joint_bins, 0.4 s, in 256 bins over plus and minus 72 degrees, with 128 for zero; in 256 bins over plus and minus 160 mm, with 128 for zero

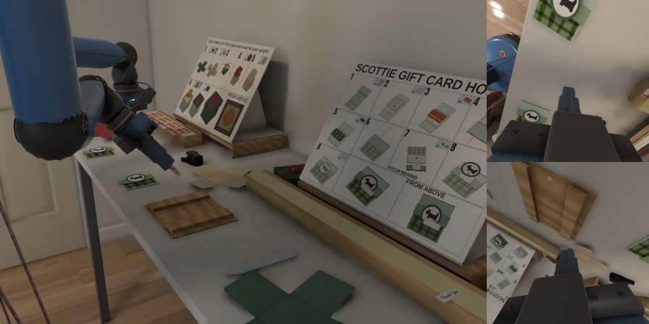R joints -30 -3 97 -42 -95 -146, 441 -179 93, 30 -60 -74, 23 80 -55, 0. L joints -16 42 38 0 -80 85, 635 55 77, 0 0 -100, 93 -37 0, 0. Torso joints 812. Base. Camera -389 -702 452, 87 35 -35, 37 -93 -1

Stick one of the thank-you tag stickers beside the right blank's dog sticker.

107 137 104 109 140 100 0 128 128 128 128 128 128 0 128 128 128 128
